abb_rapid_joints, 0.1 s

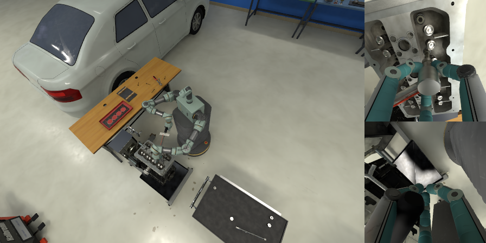R joints 98 18 -103 139 108 -100 28, 334 -57 889, 19 1 -98, -58 81 -11, 6, tips 0 -12 147, 9 5 147, -9 5 147. L joints 91 28 -78 72 117 -117 -62, 646 196 976, 18 3 -98, 80 58 17, 15, tips 0 21 146, 11 -6 145, -13 -5 145. Torso joints 319. Base. Camera 616 779 2515, -25 -43 -87, -78 62 -9
T_ROB_R: MoveAbsJ [98.1,17.7,-103.3,139.3,107.8,-99.9,27.6], vmax, fine, tool0;
T_ROB_R: g_MoveTo 5.7;
T_ROB_R: Set_thumb [0.0,-11.7,147.0];
T_ROB_R: Set_index [8.9,5.4,146.8];
T_ROB_R: Set_middle [-9.0,5.2,146.8];
T_ROB_L: MoveAbsJ [90.8,27.9,-77.7,72.3,117.3,-117.4,-62.4], vmax, fine, tool0;
T_ROB_L: g_MoveTo 15.2;
T_ROB_L: Set_thumb [0.0,20.7,145.6];
T_ROB_L: Set_index [10.8,-6.1,145.2];
T_ROB_L: Set_middle [-12.7,-4.8,145.3];
Set_torso [319.4];
Set_base [0.0,0.0,0.0];

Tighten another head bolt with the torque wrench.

T_ROB_R: MoveAbsJ [99.6,14.9,-104.7,139.3,108.9,-100.7,29.3], vmax, fine, tool0;
T_ROB_R: g_MoveTo 4.2;
T_ROB_R: Set_thumb [-1.0,10.1,136.6];
T_ROB_R: Set_index [9.0,5.3,146.2];
T_ROB_R: Set_middle [-8.9,5.3,146.9];
T_ROB_L: MoveAbsJ [90.9,27.6,-77.9,72.0,117.3,-117.4,-61.8], vmax, fine, tool0;
T_ROB_L: g_MoveTo 26.5;
T_ROB_L: Set_thumb [1.0,-14.1,122.7];
T_ROB_L: Set_index [-17.1,23.1,113.3];
T_ROB_L: Set_middle [17.1,11.3,121.3];
Set_base [-0.1,-0.1,0.0];
